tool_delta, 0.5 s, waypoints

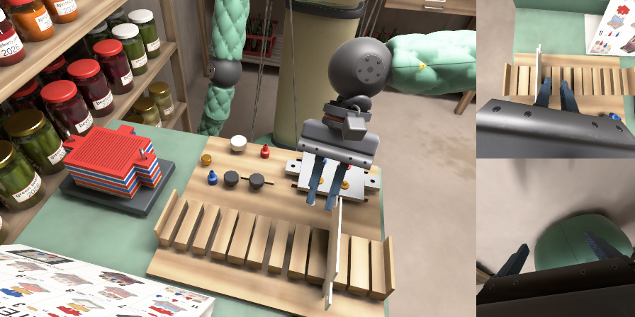R -107 1242 956, 45 87 21, -10 -18 98, 110. L 132 427 297, -20 84 -51, -90 5 43, 19. Base. Camera 1441, 0 74 67, 100 1 0

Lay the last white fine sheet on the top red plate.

R500500500500500500500 L502453514507489479500 B500500500
